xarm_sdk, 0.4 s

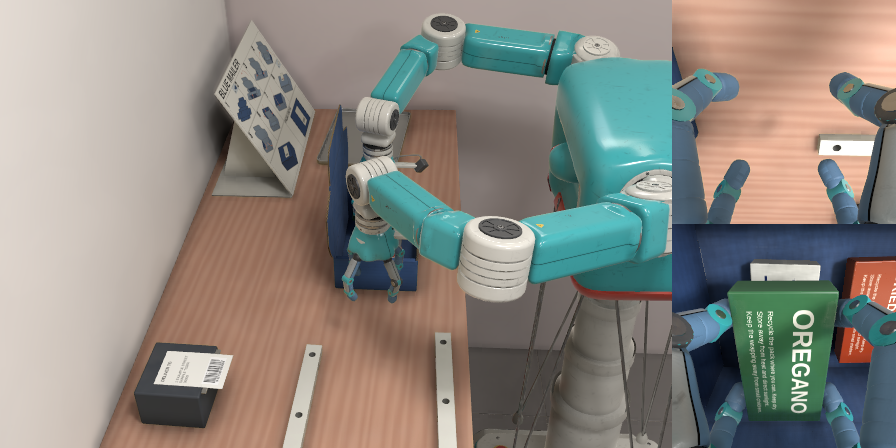R 482 -72 972, 1 0 -100, 72 69 1, 77, tips 0 -45 123, 44 0 123, 0 45 123, -44 0 123. L 475 222 1013, 1 -1 -100, -68 73 -1, 80, tips 0 47 123, 46 0 123, 0 -46 123, -46 0 123. Base. Camera 411 1330 1928, 9 -81 -58, -100 -8 -4
right.set_servo_cartesian([481.9, -72.0, 971.6, 179.6, 0.3, 133.8])
right.set_gripper_position(516)
right.move_thumb(0.0, -45.1, 122.8)
right.move_index(44.1, 0.0, 123.1)
right.move_middle(0.0, 44.8, 123.2)
right.move_ring(-44.4, 0.0, 123.1)
left.set_servo_cartesian([475.5, 222.5, 1013.5, -179.5, -0.1, -137.1])
left.set_gripper_position(538)
left.move_thumb(0.0, 46.9, 123.4)
left.move_index(46.3, 0.0, 122.8)
left.move_middle(0.0, -46.3, 122.8)
left.move_ring(-46.3, 0.0, 123.4)
base.move(0.0, 0.0, 0.0)

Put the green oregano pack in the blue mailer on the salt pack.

right.set_servo_cartesian([481.8, -71.6, 930.6, 179.5, 0.4, 133.5])
right.set_gripper_position(416)
right.move_thumb(0.0, -36.1, 121.8)
right.move_index(31.2, -5.0, 121.1)
right.move_middle(-1.0, 34.8, 122.2)
right.move_ring(-30.4, -5.0, 121.1)
left.set_servo_cartesian([475.3, 222.5, 1013.7, -179.5, -0.1, -137.1])
left.set_gripper_position(537)
left.move_thumb(0.0, 47.1, 123.4)
left.move_index(46.6, 0.0, 122.5)
left.move_middle(0.0, -46.8, 122.5)
left.move_ring(-45.8, 0.0, 123.4)
